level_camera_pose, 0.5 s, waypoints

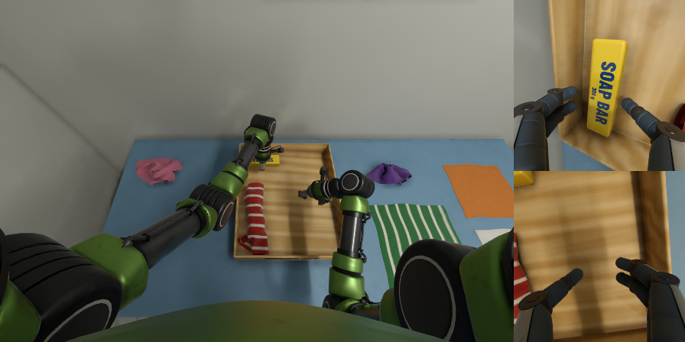R 217 770 321, 1 98 21, 100 0 -8, 45, tips 0 -31 145, 12 31 147, -12 31 146. L 22 809 533, 0 92 40, 0 40 -92, 61, tips 0 40 146, 12 -38 147, -12 -39 147. Base. Head 0 60. Camera 880, 0 87 49, 100 0 0
R554693330501598521600500492045t500500500i500500500m500500500 L505702383500592540500540408061t500500500i500500500m500500500 B500500500 E500500

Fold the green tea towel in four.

L505696381499587549504549413059t500499500i500501500
